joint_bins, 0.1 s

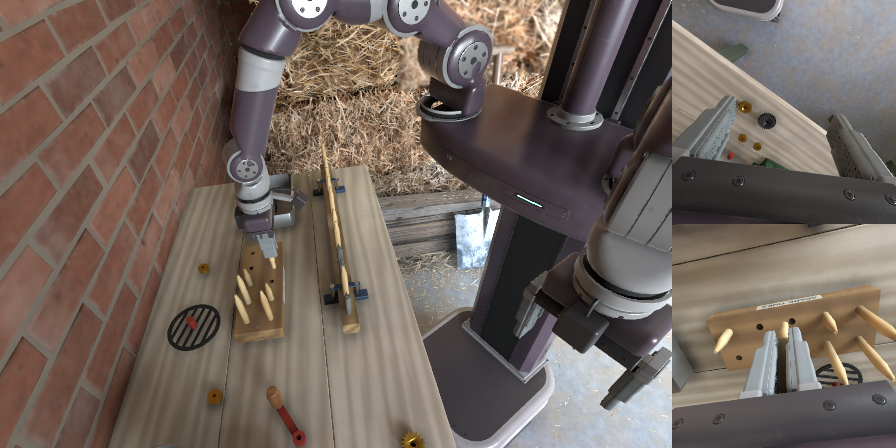R joints 12 49 17 90 1 24 15, 475 -273 130, 0 0 -100, 46 89 1, 12. L joints 12 1 30 122 0 26 -12, 322 246 274, 0 0 -100, 0 100 0, 94. Torso joints 806. Base. Camera 624 290 684, -37 -65 -67, -83 56 -9

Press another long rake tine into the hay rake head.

133 118 132 140 128 121 123 0 128 128 128 128 128 128 128 255 128 128 128 128
